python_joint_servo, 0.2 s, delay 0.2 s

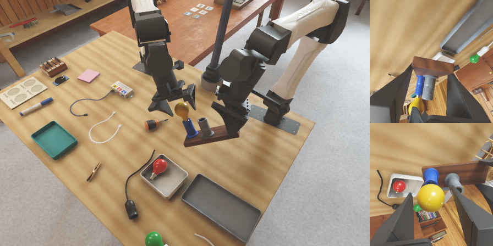R joints 46 30 56 67 77 20, 342 73 185, 15 48 -86, -52 78 35, 72. L joints 22 -22 116 58 86 -51, 309 225 162, 41 -24 -88, 89 33 32, 63. Camera 733 351 696, -53 -37 -77, -54 84 -3
right.servo_j([0.810, 0.520, 0.971, 1.167, 1.347, 0.357])
right.gripper.move(0.072)
left.servo_j([0.377, -0.390, 2.029, 1.016, 1.502, -0.882])
left.gripper.move(0.063)

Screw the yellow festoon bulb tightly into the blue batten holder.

right.servo_j([0.890, 0.498, 1.003, 1.152, 1.382, -0.462])
right.gripper.move(0.071)
left.gripper.move(0.053)
